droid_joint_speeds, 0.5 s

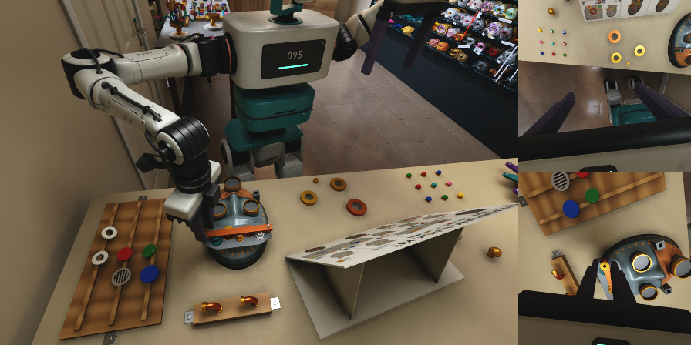R joints 107 63 -107 95 98 -88 162, 470 -367 118, 0 0 -100, -75 66 0, 25. L joints 154 38 -113 103 -39 100 -121, 332 170 380, 0 0 -100, 0 -100 0, 128. Torso joints 381. Base. Camera 791 -383 610, -65 29 -70, 38 93 4

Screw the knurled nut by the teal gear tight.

[-0.04, 0.00, 0.06, 0.00, -0.02, -0.02, -1.04, 0.80, 0.00, 0.00, 0.00, 0.00, 0.00, 0.00, 0.00, 0.00, 0.000, 0.000, 0.000, 0.000]
